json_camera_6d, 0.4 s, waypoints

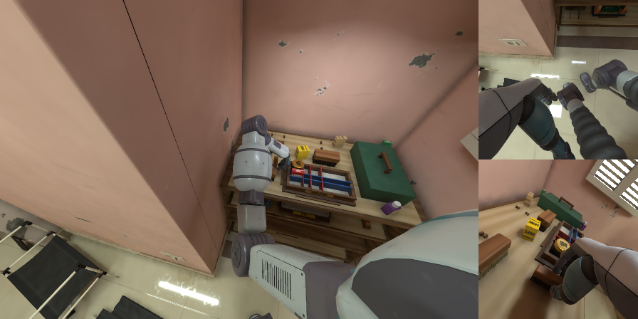R 177 25 837, 0 66 75, 97 19 -17, 24, tips 21 36 153, 34 81 155, 9 80 155. L -126 646 501, 32 95 0, 25 -8 -96, 119, tips 21 14 152, 30 -130 154, 6 -130 154. Base. Camera 1477, 0 -66 -75
{"right": {"position": [0.177, 0.025, 0.837], "rotation": [0.251, -0.725, 0.641, 0.968, 0.189, -0.165], "gripper": 0.024, "thumb": [0.021, 0.036, 0.153], "index": [0.034, 0.081, 0.155], "middle": [0.009, 0.080, 0.155]}, "left": {"position": [-0.126, 0.646, 0.501], "rotation": [0.913, -0.310, 0.264, 0.251, -0.084, -0.964], "gripper": 0.119, "thumb": [0.021, 0.014, 0.152], "index": [0.030, -0.130, 0.154], "middle": [0.006, -0.130, 0.154]}, "base": [0.000, 0.000, 0.000]}

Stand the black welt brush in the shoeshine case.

{"right": {"position": [0.177, 0.026, 0.839], "rotation": [0.251, -0.725, 0.642, 0.968, 0.191, -0.163], "gripper": 0.016, "thumb": [0.021, 0.038, 0.153], "index": [0.034, 0.076, 0.154], "middle": [0.009, 0.077, 0.155]}, "left": {"position": [-0.126, 0.646, 0.501], "rotation": [0.913, -0.310, 0.264, 0.251, -0.084, -0.964], "gripper": 0.119, "thumb": [0.021, 0.013, 0.152], "index": [0.030, -0.130, 0.154], "middle": [0.006, -0.130, 0.154]}, "base": [0.000, 0.000, 0.000]}
